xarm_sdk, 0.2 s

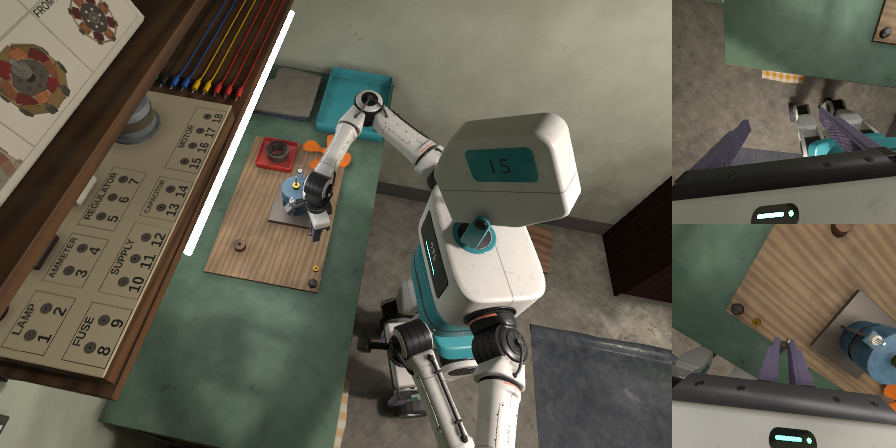R 418 -226 954, 1 0 -100, 22 -98 0, 15. L 273 240 1080, 0 0 -100, 0 -100 0, 128. Base. Camera 484 462 2103, -10 -53 -84, -99 9 6
right.set_servo_cartesian([417.6, -225.7, 953.9, -180.0, -0.4, 12.6])
right.set_gripper_position(99)
left.set_servo_cartesian([272.5, 240.3, 1080.5, 180.0, 0.0, 0.1])
left.set_gripper_position(850)
base.move(0.0, 0.0, 0.0)

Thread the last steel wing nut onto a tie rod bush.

right.set_servo_cartesian([437.9, -260.6, 987.6, -180.1, 0.3, 7.5])
right.set_gripper_position(0)
left.set_servo_cartesian([272.2, 240.2, 1080.1, 180.0, 0.0, 0.1])
base.move(-0.1, 0.0, 0.0)
